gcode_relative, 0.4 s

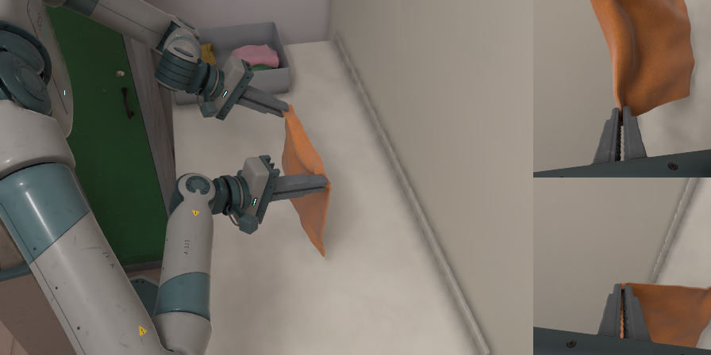R 543 -249 299, 94 13 -31, -30 -4 -95, 5. L 549 -8 293, 83 -6 -56, -56 4 -83, 5. Base. Camera 258 -855 1029, 20 65 -73, 95 -30 -1

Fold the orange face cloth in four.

T1 G91 G1 X6.7 Y-0.8 Z-32.5 A-0.5 B1.8 C0.0 S7.0
T2 G91 G1 X4.8 Y-0.2 Z-33.5 A0.0 B0.0 C0.0 S6.7
